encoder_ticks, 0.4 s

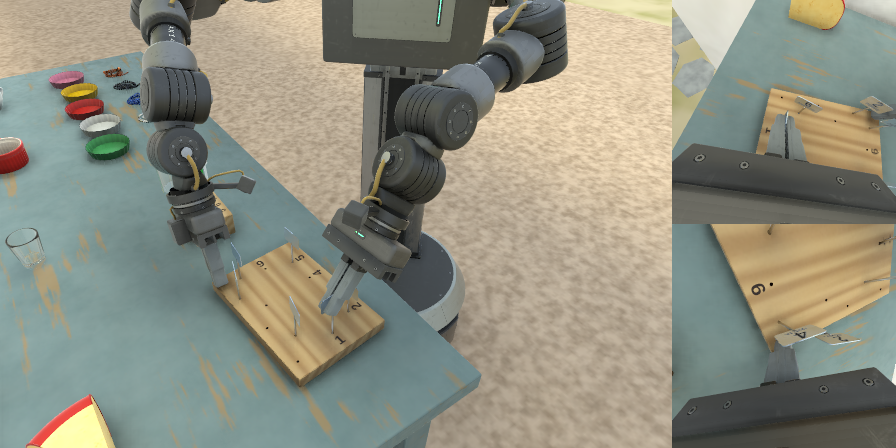R joints 95 22 -120 61 -44 17 3, 720 -222 35, 27 27 -93, 66 65 38, 0. L joints 89 -2 -108 41 -37 6 -77, 786 -25 84, 50 -41 -76, -63 -78 0, 1. Torso joints 691. Camera 1225 70 581, -77 -15 -62, -19 98 -1
3129,2304,686,2745,1547,2245,2083,0,3064,2020,819,2509,1624,2121,1170,1,691

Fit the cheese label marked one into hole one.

3126,2302,685,2742,1546,2247,2082,0,3051,2013,813,2492,1633,2125,1163,0,690
